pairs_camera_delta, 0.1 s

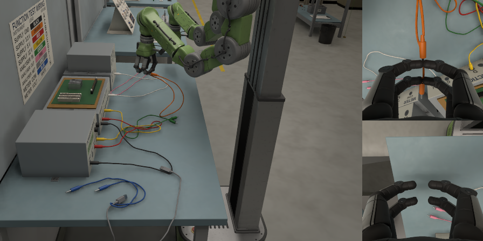R -40 -371 2078, -5 87 49, 7 49 -87, 21, tips 19 -18 130, 18 18 131, -18 18 131, -18 -18 130. L -161 -216 1648, -9 85 52, -48 42 -77, 0, tips 19 7 131, 18 -6 131, -18 -7 130, -18 8 129. Base. Camera 781, 5 -87 -49

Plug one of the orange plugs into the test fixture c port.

R: position x=+0 y=+0 z=+0 rotation rx=+0.1 ry=+0.0 rz=+0.0 grip=+1 thumb thumb_x=+0 thumb_y=+0 thumb_z=+0 index index_x=+0 index_y=+1 index_z=+0 middle middle_x=+0 middle_y=+1 middle_z=+0 ring ring_x=+0 ring_y=+0 ring_z=+0 | L: position x=-14 y=+45 z=-32 rotation rx=-0.7 ry=-6.6 rz=-5.7 grip=+1 thumb thumb_x=-1 thumb_y=-20 thumb_z=-17 index index_x=+0 index_y=+31 index_z=-28 middle middle_x=+0 middle_y=+29 middle_z=-24 ring ring_x=+0 ring_y=-28 ring_z=-23 | base forward=+0 left=+0 turn_left=+0.0
